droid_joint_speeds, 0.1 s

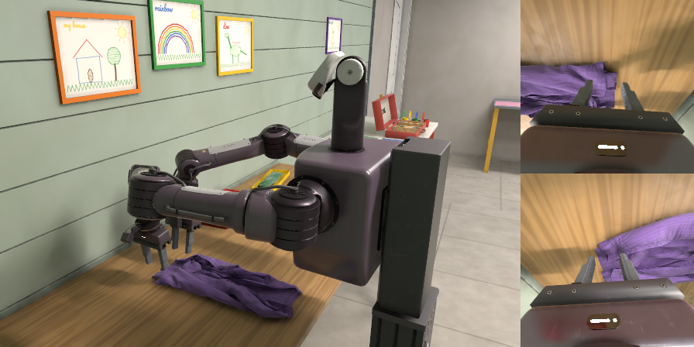R joints 94 9 -108 58 -70 18 51, 601 -33 838, 1 15 -99, -100 -1 -1, 45. L joints 93 18 -104 64 -72 15 48, 597 83 842, 0 -16 -99, 100 0 0, 53. Torso joints 660. Base. Camera -254 885 1486, 49 -81 -31, -85 -52 0

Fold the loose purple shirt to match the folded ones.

[-0.19, -0.36, -0.20, -0.69, -0.04, 0.31, -0.28, 0.53, -0.16, -0.22, -0.10, -0.47, 0.00, 0.21, -0.22, 0.49, 0.001, 0.000, 0.000, 0.00]
